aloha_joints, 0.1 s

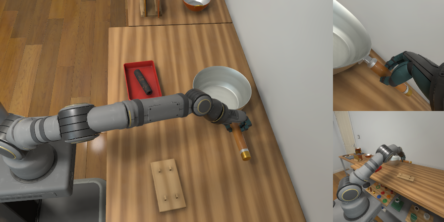R joints 24 52 45 63 117 -32 -143, 721 8 78, 24 -1 -97, 97 -5 24, 22, tips 11 21 104, 20 54 106, 6 56 105. Torso joints 467. Base. Camera 412 -473 868, 9 58 -81, 99 -11 4
[0.412, 0.899, 0.785, 1.093, 2.041, -0.566, -2.490, 0.27, 0.011, 0.021, 0.104, 0.020, 0.054, 0.106, 0.006, 0.056, 0.105, 0.467, 0.000, 0.000, 0.000]

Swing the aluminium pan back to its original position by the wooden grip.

[0.448, 0.981, 0.866, 0.993, 2.094, -0.585, -2.686, 0.09, 0.016, 0.043, 0.097, 0.019, 0.045, 0.103, 0.005, 0.046, 0.101, 0.467, 0.000, 0.000, 0.000]
